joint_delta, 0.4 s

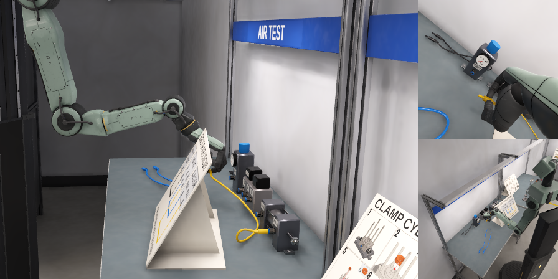R joints -22 7 98 2 -68 -9, 580 225 88, 3 -5 -100, 87 50 1, 0, tips 22 44 128, 25 68 130, 8 54 75, -13 52 67. Torso joints 830. Base. Camera 1204 -1321 565, -37 91 -21, 92 38 3

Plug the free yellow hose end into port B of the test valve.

R455520480370501724500t504520489i505479485m500500500r500500500 B500500500
